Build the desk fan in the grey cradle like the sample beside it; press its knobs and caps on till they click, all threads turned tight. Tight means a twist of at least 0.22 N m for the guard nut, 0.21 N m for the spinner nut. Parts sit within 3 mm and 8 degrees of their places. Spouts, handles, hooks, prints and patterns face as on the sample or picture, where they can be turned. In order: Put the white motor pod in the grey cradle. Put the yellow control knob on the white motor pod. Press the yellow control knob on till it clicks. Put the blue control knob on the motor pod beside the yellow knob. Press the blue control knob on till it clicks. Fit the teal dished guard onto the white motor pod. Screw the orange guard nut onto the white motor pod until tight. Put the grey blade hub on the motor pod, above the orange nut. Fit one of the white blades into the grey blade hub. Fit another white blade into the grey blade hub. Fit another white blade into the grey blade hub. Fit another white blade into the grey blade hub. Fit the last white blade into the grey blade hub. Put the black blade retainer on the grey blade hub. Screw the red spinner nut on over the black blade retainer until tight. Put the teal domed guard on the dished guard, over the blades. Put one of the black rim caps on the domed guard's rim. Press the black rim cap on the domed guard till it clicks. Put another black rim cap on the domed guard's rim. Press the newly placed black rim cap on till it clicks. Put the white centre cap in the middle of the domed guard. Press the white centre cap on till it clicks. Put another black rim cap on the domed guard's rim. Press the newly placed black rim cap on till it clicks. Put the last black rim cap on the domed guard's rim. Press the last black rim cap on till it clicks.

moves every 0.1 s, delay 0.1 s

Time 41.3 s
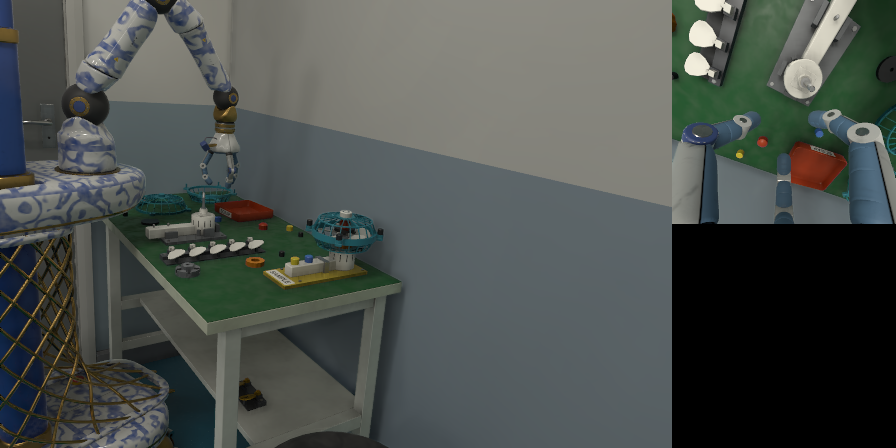C515 R424582650500600500451500587059t500463646i533519646m467519647e384457610

R548525527500539499500t500501500i499499500m502499500
R546530525500539499500t500511497i485492495m515492495
R546533525500538499500t500501500i498499500m502499500
R546534525501537499500t500502501i497499501m503499501
R545533525501536498500t500507498i490494496m510494496
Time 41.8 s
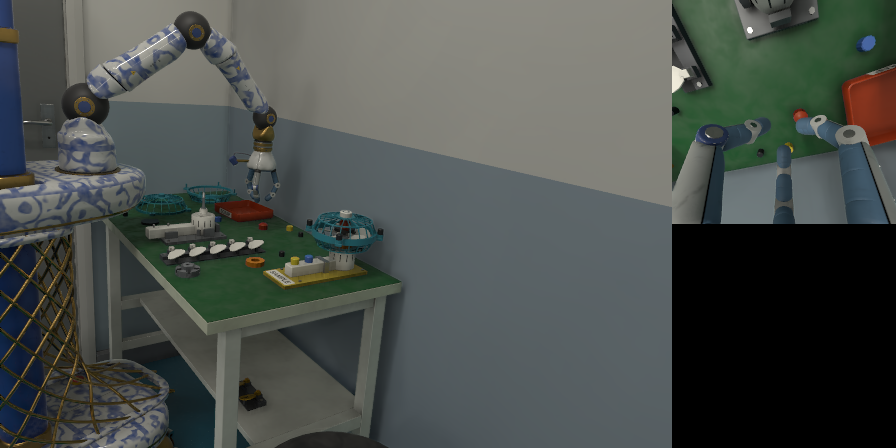C515 R452599664498600500529500596037t500473646i523513646m477513646e404482628

R544532523500534498500t500524489i471483482m529483482
R537528520500527498500t500502500i497498500m503498500
R530523516501520499500t500490505i512507507m488507507
R520514511501512499500m484510508
R512508506501507499500t500494502
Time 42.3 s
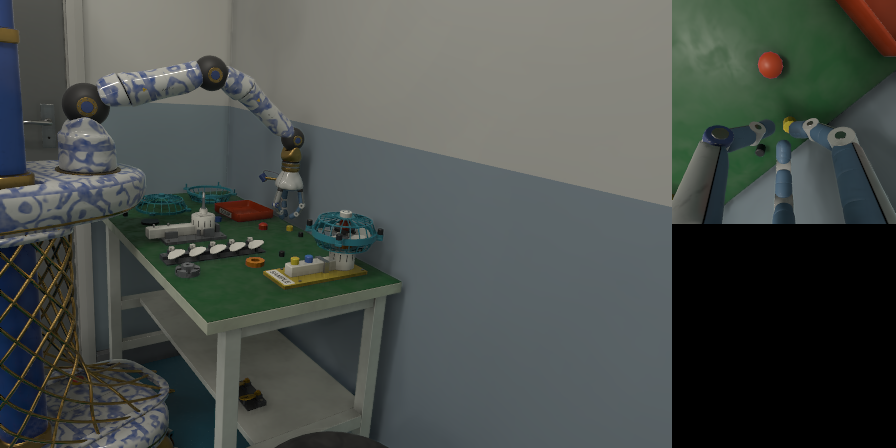C515 R471612674499600500568501573029t500476646i519511646m481511646e412506637

R505504503
R501501501500501499500
R500500500
hold
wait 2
R500509500
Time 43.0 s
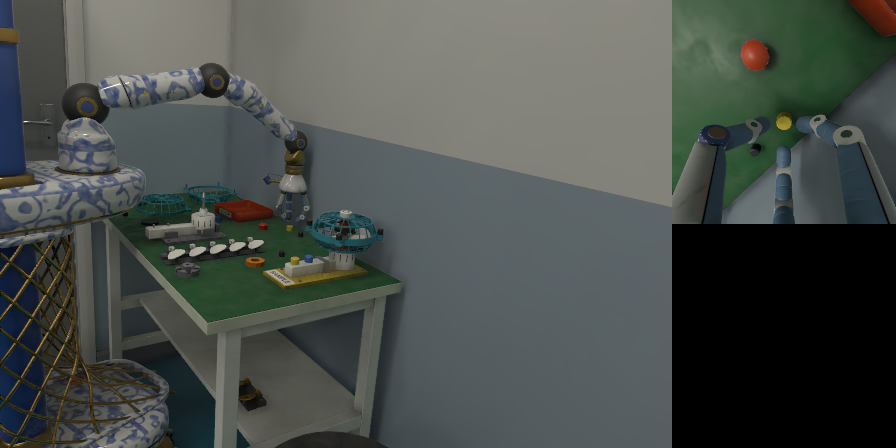C515 R472613675500600500570500571035t500474646i522513647m477513646e413508638

R501518500
R501518500
R500512500
R500505500
hold
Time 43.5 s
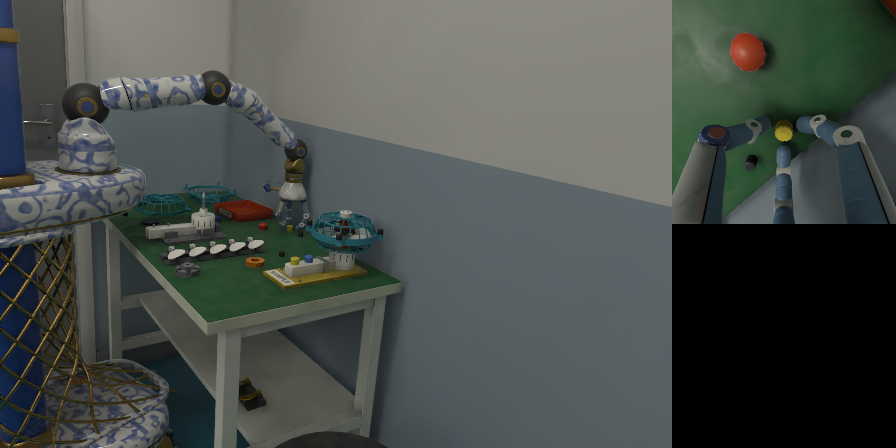C515 R472620675500600500570500571035t500474646i522513647m477513646e414513639

hold
hold
R500500500t500505500i495497500m504498500
hold
Rt500505500i495497499m504498500
Rt500505500i495497499m504498500
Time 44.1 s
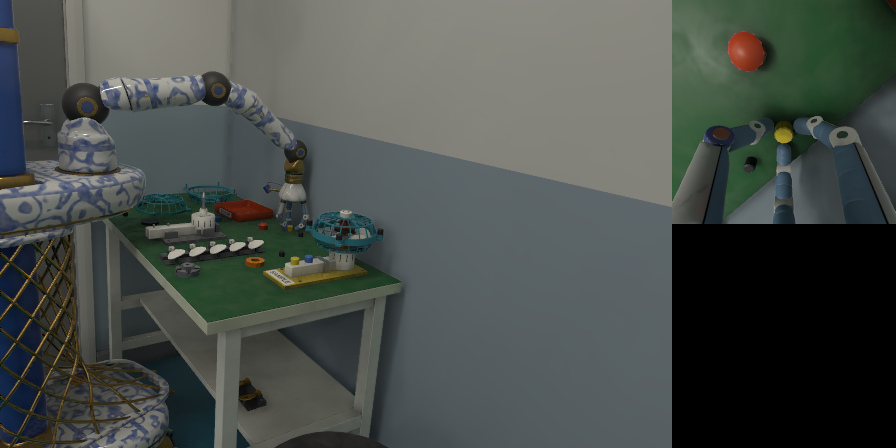C515 R472620675500600500570500571026t500479646i517510647m481511646e414513639

Rt500505500i495497500m504498500
Rt500505500m504498500
Rt500499500i501500500m504497500
Rt500502499i497498498m502499499
Rt500505497i492495496m505497497
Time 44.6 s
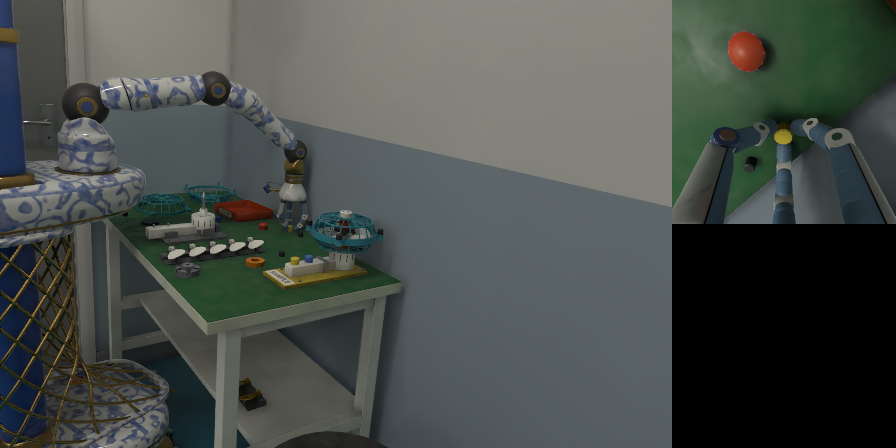C515 R472620675500600500570500571019t500482647i515509647m485509647e414513639

Rt500508497i490495495m507496496
Ri491495496
Ri492495497
Ri493495497
hold
